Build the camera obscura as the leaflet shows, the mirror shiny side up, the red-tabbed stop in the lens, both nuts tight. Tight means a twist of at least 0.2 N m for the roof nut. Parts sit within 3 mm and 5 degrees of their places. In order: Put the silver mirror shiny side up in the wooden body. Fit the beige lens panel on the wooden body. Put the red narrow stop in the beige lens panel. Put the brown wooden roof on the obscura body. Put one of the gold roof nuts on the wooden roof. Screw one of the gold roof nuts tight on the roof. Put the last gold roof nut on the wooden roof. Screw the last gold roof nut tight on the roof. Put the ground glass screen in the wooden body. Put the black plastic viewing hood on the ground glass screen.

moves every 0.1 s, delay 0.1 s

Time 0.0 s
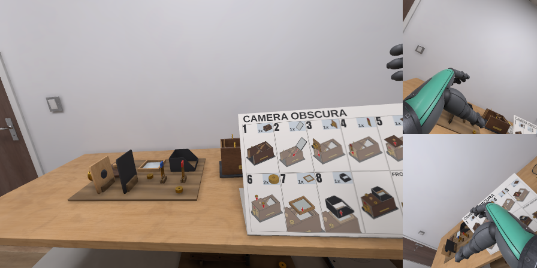C515 R559492298414512550550506586096t515488623i521606624m504606625r487607622l472604602e611566234 L402495307585515550539544419096t515512623i521394624m504394625r487393622l472396602e384581247 E515496

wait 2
Ri501500500r500489501l500498501
Ri502500500m501500500r500458494l502476507
Rm502500500r502436467l506446496
Rm502500500r503448447l507439468
Ri501500500r502476456l504462454
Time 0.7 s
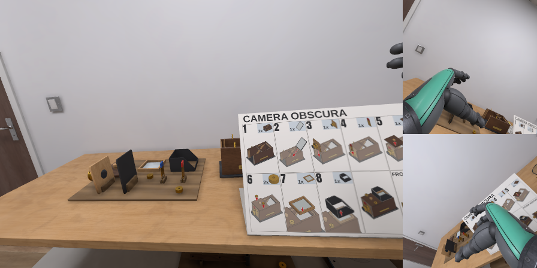C515 R559492298414512550550506586096t515488623i523605624m505606625r488563614l474578609e611566234 L402495307585515550539544419096t515512623i521394624m504394625r487393622l472396602e384581247 E515496

Rl502488463
Rl500500483
Rr500501495l501500495
R500498499r500500498 L500498499
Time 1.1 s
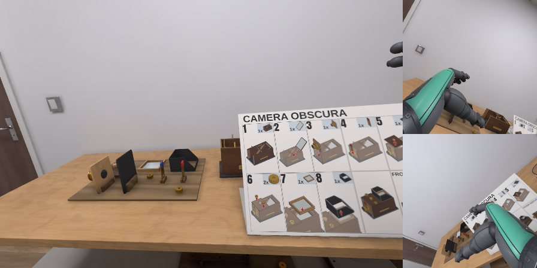C515 R559492298414512550550506586096t515488623i524605624m506606625r490539570l479539562e611566234 L402495307585515550539544419096t515512623i521394624m504394625r487393622l472396602e384581247 E515496

R500494498r500500498l500500499e504492493 L500495498e501496501
R500490498r500500498l500500499e506486486 L499490498e502491501
R499486497501500500500r500500498e505482483 L499486497501500500500e503487499
R499483498e503479483 L500483498e503484498
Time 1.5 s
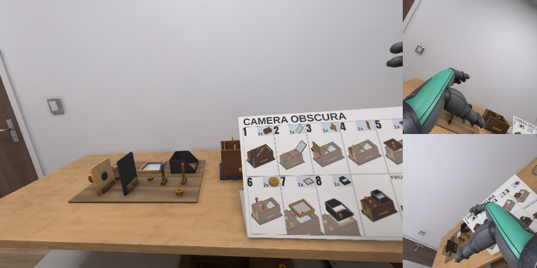C515 R560492298414512550551506586096t515488623i524605624m506606625r490540567l479539560e613565232 L402495308585515550539544419096t515512623i521394624m504394625r487393622l472396602e385581248 E515496

R500480499e502475484 L500480499e503480497
R500477499e501472484 L500477499e502477497
R500475499e501469486 L500475499500500500500e501475497
R500474499e501470487 L499475499e500475497
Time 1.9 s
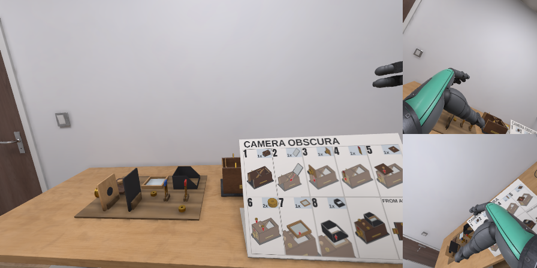C512 R561495303414512550551505586096t515488623i524605624m506606625r490540566l479539559e615566231 L404498314586515549539544419096t515512623i521394624m504394625r487393622l472396602e387584254 E515496

R500477500e500472488 L500477500e500476496
R500479500e499475489 L500479500e501478496
R501480500e499476490 L500480500e502479496
R501480500e499476490 L500480500e502479496
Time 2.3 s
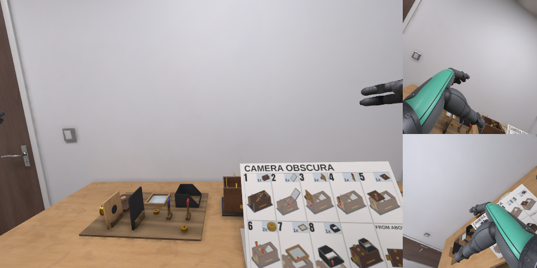C508 R563497309414512550551505586096t515488623i524605624m506606625r490540566l479539559e617566232 L406500320586515549539545419096t515512623i521394624m504394625r487393622l472396602e389586259 E515496

R500480500e499477490 L500480500e502479496
R500480500e499477491 L500480500e502479496
R500479500e499476492 L500479501e501478497
R500480500e499476492 L500480500e501479497
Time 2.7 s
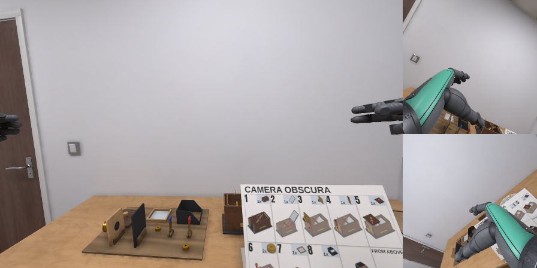C506 R564500315414512550551505586096t515488623i524605624m506606625r490540566l479539559e618567233 L407503326586514549538545419096t515512623i521394624m504394625r487393622l472396602e391589264 E515496

R500481500e499478492 L500481500e501480496
R500481500e499478493 L500481500e502480496
R501480501e499476493 L500479500e501478497
R500480501e499476493 L500480500e501479497
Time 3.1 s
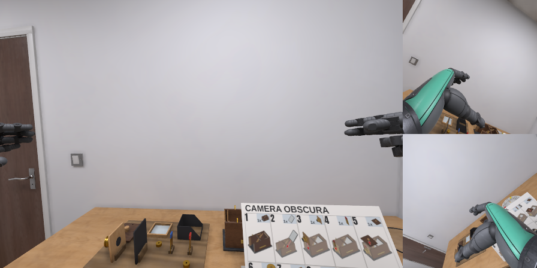C503 R566502320414512550551505586096t515488623i524605624m506606625r490540566l479539559e619568235 L409505332586514549538545419096t515512623i521394624m504394625r487393622l472396602e393590267 E515496

R500479500e499476494 L500479501e501478498
R501480500e499477494 L500479501e501479498
R501480500e499477495 L500479500e500478498
R500481501e499478495 L500481500e501480497
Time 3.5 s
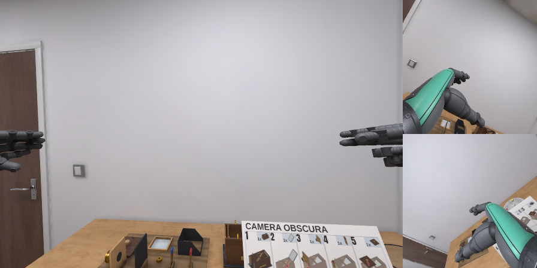C501 R567503325414512550551505586096t515488623i524605624m506606625r490540566l479539559e619568237 L410506336586515549538545419096t515512623i521394624m504394625r487393622l472396602e395591271 E515496

R500480501e499477495 L501480500e501479498
R500481500e499477495 L501481501e501480498
R500481500e499478495 L500481501e501480498
R500480500e499477496 L500481500e501479498
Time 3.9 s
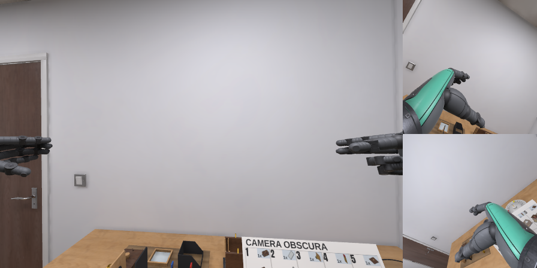C499 R568505328414512550551505586096t515488623i524605624m506606625r490540566l479539559e620568238 L411508340586514549538545419096t515512623i521394624m504394625r487393622l472396602e396592273 E515496

R500479501e500476496 L500479500e500478499
R500481501e500477496 L500480501e500479499
R501482500e500479496 L500482501499500500500e501480499
R501481500e500478496 L500482500e501480499
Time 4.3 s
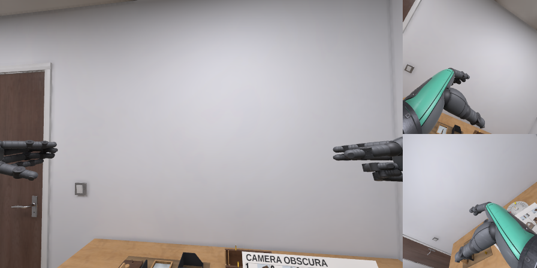C498 R569506332414512550551505586096t515488623i524605624m506606625r490540566l479539559e620568239 L412508343586515549538545419096t515512623i521394624m504394625r487393622l472396602e397593276 E515496

R500481501e500478497 L500481500e502481499
R500481501e500477497 L501480501e501480499
R500482500e500477496 L501481501e501480499
R501483500e501479495 L500484500e503482499
